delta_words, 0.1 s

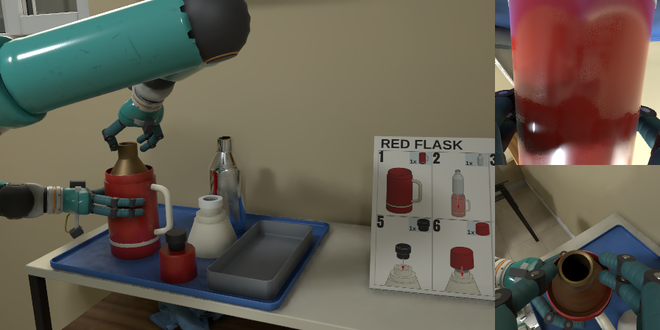R -261 179 977, -44 67 60, 82 2 58, 45, tips 0 -31 145, 12 31 146, -12 31 147. L -265 305 983, 90 14 41, -41 -1 91, 104, tips 0 61 146, 12 -61 147, -12 -60 147. Base. Camera 431, -1 23 97, 100 3 0

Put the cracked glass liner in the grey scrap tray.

R down 9 away 1 close 8t500504500i500495500m500495500 L left 1 down 8 tipleft 1 close 15t500457497i500535499m500536499 B500500500
